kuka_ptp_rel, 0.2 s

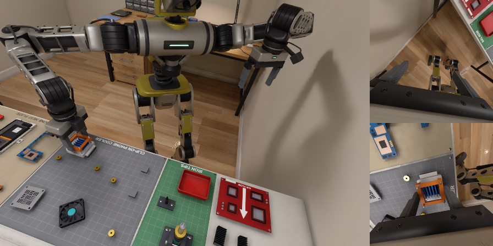R joints 112 102 -121 129 -99 86 153, 273 -396 53, 0 0 -100, -83 56 0, 59. L joints 129 62 -101 124 -61 100 -117, 319 231 260, 0 0 -100, -1 -100 0, 110. Torso joints 382. Base. Camera 741 -228 571, -64 31 -70, 32 94 13

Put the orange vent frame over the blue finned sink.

R: PTP_REL {A1 -0.48, A2 -0.18, A3 -0.54, A4 -0.17, A5 -0.50, A6 -0.90, A7 0.08}
R: GRIP(50.1)
